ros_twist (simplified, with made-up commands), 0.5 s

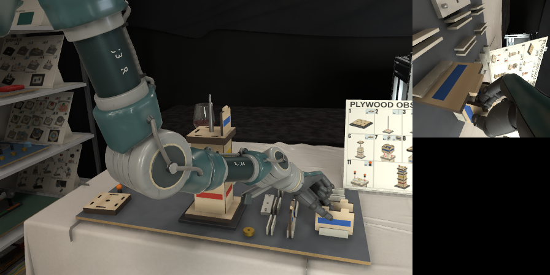R 520 -466 73, -1 -71 -71, 100 0 -1, 3, tips 15 36 124, 24 54 125, 6 53 125, -10 40 65, -21 39 59. Base. Camera -260 -446 498, 90 33 -29, 33 -94 -5

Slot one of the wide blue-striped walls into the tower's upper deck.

twist: {linear: {x: -0.001, y: -0.001, z: 0.071}, angular: {x: 0.00, y: 0.00, z: 0.00}}
gripper: {position: 0.001}
thumb: {thumb_x: 0.000, thumb_y: 0.006, thumb_z: -0.002}
index: {index_x: -0.001, index_y: -0.005, index_z: -0.002}
middle: {middle_x: 0.000, middle_y: -0.005, middle_z: -0.001}
ring: {ring_x: 0.000, ring_y: -0.001, ring_z: -0.008}
little: {little_x: 0.001, little_y: 0.001, little_z: -0.005}
cmd_vel: {linear: {x: 0.000, y: 0.000}, angular: {z: 0.000}}
